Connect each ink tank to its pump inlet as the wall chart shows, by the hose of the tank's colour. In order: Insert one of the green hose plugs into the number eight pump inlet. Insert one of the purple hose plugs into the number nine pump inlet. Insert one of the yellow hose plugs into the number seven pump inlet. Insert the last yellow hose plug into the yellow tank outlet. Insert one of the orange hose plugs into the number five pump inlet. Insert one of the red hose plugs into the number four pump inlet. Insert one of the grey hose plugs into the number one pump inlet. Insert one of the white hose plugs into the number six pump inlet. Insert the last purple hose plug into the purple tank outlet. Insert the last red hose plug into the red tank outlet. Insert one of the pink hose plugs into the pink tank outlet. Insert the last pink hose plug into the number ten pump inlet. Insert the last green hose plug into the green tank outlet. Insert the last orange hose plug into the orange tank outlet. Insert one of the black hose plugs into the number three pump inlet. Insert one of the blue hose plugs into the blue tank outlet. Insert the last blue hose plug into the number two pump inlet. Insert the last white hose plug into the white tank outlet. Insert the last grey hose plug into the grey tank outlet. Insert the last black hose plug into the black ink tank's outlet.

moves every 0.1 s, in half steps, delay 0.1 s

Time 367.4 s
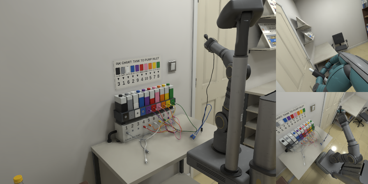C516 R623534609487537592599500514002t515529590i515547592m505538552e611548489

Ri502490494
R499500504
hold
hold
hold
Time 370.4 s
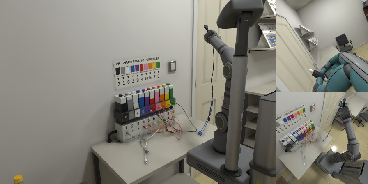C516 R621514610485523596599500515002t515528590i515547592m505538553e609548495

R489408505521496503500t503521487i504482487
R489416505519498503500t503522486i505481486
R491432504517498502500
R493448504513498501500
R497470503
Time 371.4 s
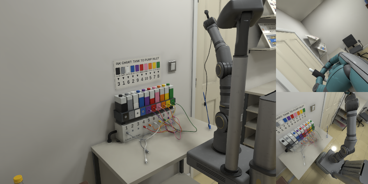C516 R618490611482505598598500518002t515529590i515547592m505538553e605549508

Ri502490494
hold
hold
hold
hold
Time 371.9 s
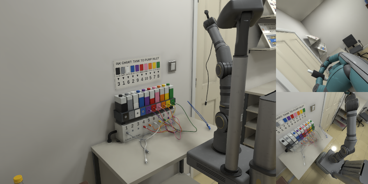C516 R618490611482505598598500518003t514528591i518547592m505539552e605548507

hold
hold
hold
hold
hold
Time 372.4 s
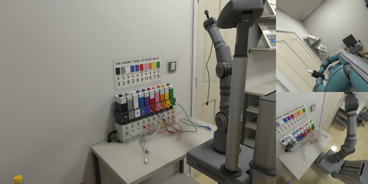C516 R618490611482505598598500518003t514528591i518547592m505539552e605548507

hold
Rt503511494m500499501
hold
hold
hold
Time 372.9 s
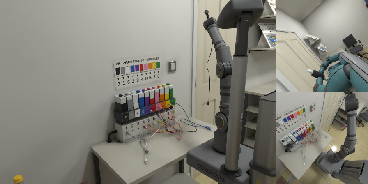C516 R618490611482505598598500518002t515528591i518547592m505538553e605548507

hold
hold
hold
hold
hold
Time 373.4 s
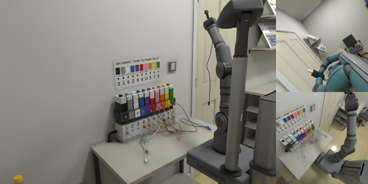C516 R618490611482505598598500518002t515528591i518547592m505538553e605548507

hold
hold
hold
hold
hold
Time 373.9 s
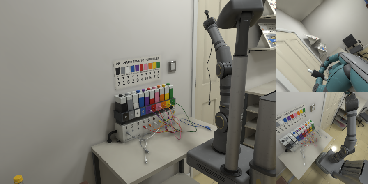C516 R618490611482505598598500518002t515528591i518547592m505538553e605548507

Rt504511494
hold
hold
hold
hold
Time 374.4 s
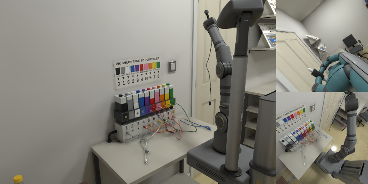C516 R618490611482505598598500518002t516528590i518547592m505538553e605548507

hold
hold
R500500502
hold
R492504494498498500500
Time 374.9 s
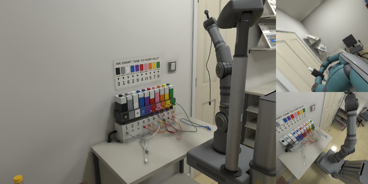C516 R618490611482505598598500518002t517528590i518547592m505538553e605548507

R478512477496492499500
R458522455494484500500e528494431
R441532436491476498500t502512493i499489493
R428542427489472499500t502515492i500487492
R423550424489470497500t502517491i500485490
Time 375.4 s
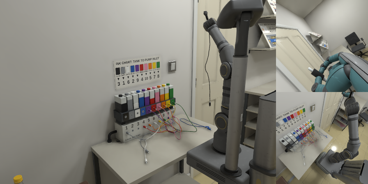C516 R611493604474508596597500526002t517528590i518547592m505538553e609548497

R420554425486470495500t502518489i502484488
R420560427486472493500t502520488i504483488
R421566433486474493500t502522486i504481486
R422570437486476493500
R421574441486478493500t502521486
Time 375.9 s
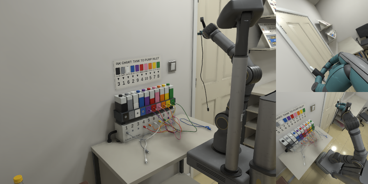C516 R593506586455517587589500546001t517529590i515547592m505538553e620551480

R422578443486482493500
R425584447485484491500e526518471
R425586449485486491500e523516478
R426588452483488490500
R426588452483490490500e516508496
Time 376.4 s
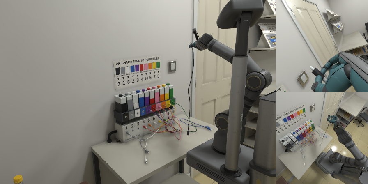C516 R575525572444528578581500558001t518529590i515548592m505538553e626556471

R426590452483492488500e522502513
R428590452483492488500e517498518
R429590454483494488500e502494516
R427590454483496488500e489490513
R427592454482496486500
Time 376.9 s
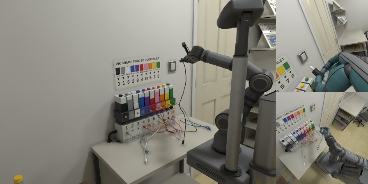C516 R559545561443542570577500563001t518529590i515548592m505538553e629556472

R427592456482498486500
R428594460482498486500
R429596464482500486500
R430598468482500486500
R431600472483500488500t500520486i505480485
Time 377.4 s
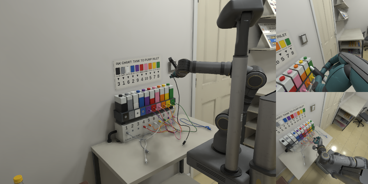C516 R543567550447557563577500564001t518529590i515548592m505538553e622552477

R433604478484500487500
R435606485485502489500
R436610493487502491500
R438610501488504493500
R448596507490502494500t500518488i504482487
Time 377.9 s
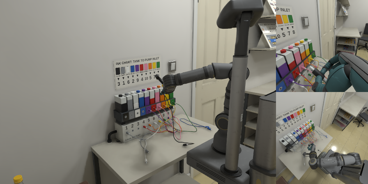C516 R528591545454568557578500563001t517529590i515548592m505538553e606548489

R467566508493502496500t501520486i505480484
R481538507
R489524507498500499500t500517489i504483488m500501499e481504507
R491522506498500499500t499513492i503486491e482504494
R491522506t498509495i502490494e482504484
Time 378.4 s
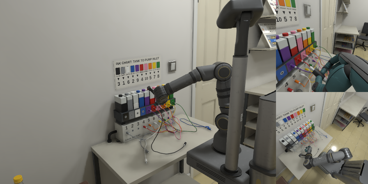C516 R520606546458572554579500561001t517529590i515548592m505538553e595549500

R491522506498500499500e482504484
R491522506e480504484
R491522506e480504486
R489522507498502500500e478506485
R483542513498502499500e460512479
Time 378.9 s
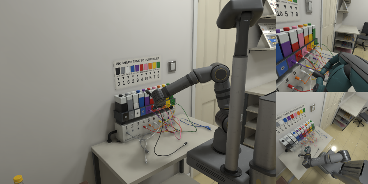C516 R518611546458574553579500561003t514528590i515547592m505538552e590550496

R470572522495504497500e433526469
R460600531e411538465
R458612537495504497500t501513493i502488492m500499501e402552469
R459614541t502515492i503486491
R462614545496502499500t502517490i503484489
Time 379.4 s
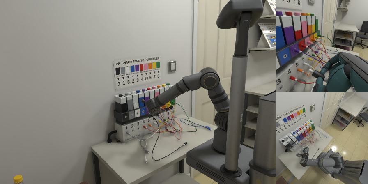C516 R511628551461576553581500559003t514528590i516547592m505538552e575556490

R461612549496502499500t503519489i503483488
R460608553t503521487i504481486e416582509
R457596560496500499500t503521486i504481485e421588507
R456578564e433588513
R459556560
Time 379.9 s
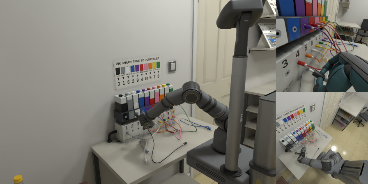C516 R501652562464577552582500558002t514529590i515547592m505538553e555573490

R464536554
R477518539
R489508521
hold
Rt502517489i503483488m500501499
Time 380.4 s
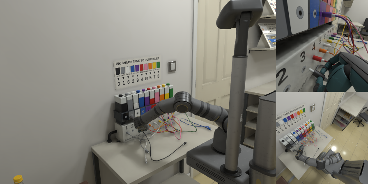C516 R494661572464578551582500558001t514529590i516548592m505538553e547585495

Rt502513493i503487492
Rt501509495i501490494
hold
hold
R502498501
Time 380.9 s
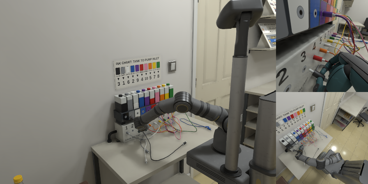C516 R494661572463578551581501558003t514528590i515547592m505538552e547585495

hold
hold
hold
hold
hold
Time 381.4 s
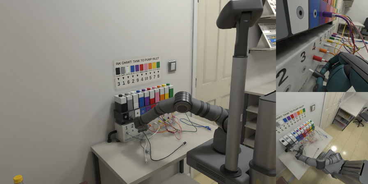C516 R494661572463578551581501558003t514528590i515547592m505538552e548585495

hold
hold
hold
hold
R501510506493508496500
